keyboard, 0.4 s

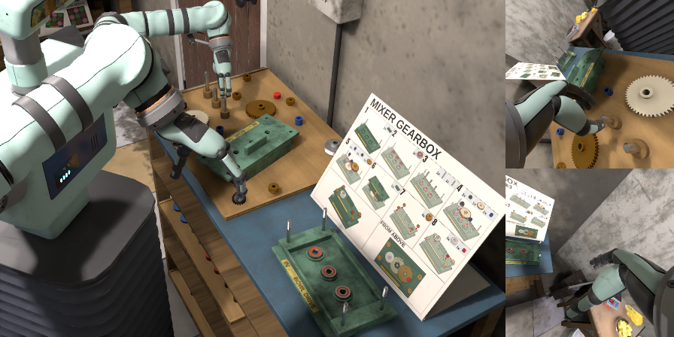R -64 536 591, 0 100 0, 93 0 -37, 81, tips 13 -10 103, 18 89 104, 3 90 105. L -88 908 1391, 0 100 0, -30 0 95, 29, tips 13 -18 104, 20 -60 106, 5 -60 105. Base. Camera 1848, 0 65 76, 100 0 0

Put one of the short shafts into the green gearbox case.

L> d2 f13 w1
